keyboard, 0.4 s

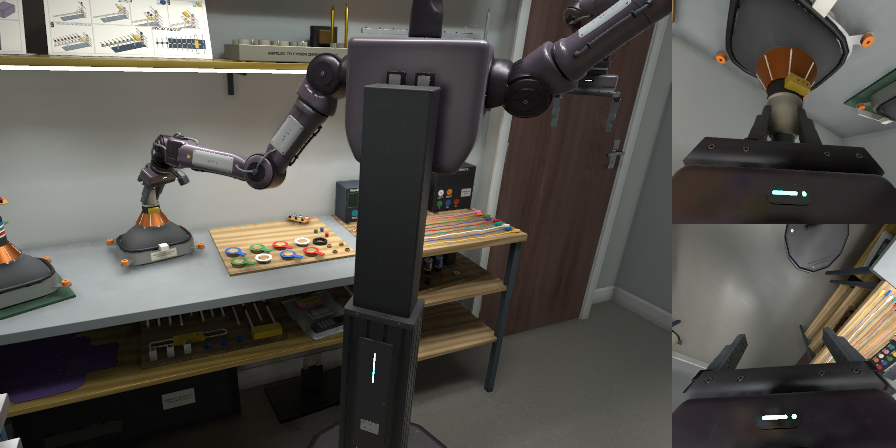R 615 154 1145, 0 100 0, -84 0 55, 110. L -587 465 1401, -46 86 23, -46 0 -89, 36. Base. Camera 661, 1 36 93, 100 -3 0

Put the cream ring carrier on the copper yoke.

L> z12
